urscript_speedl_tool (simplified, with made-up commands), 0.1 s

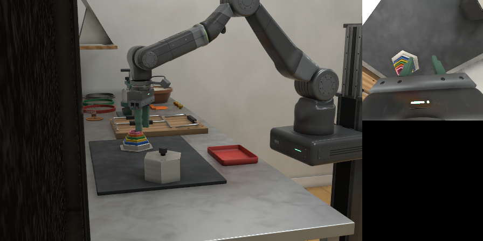R -129 313 1387, 0 100 0, -31 0 -95, 48. Camera 429, 0 21 98, 100 0 0

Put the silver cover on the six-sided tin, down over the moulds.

speedl(in_tool([0.140, 0.175, -0.023, -0.02, -0.03, -0.03]), a=5)
rq_move(144)
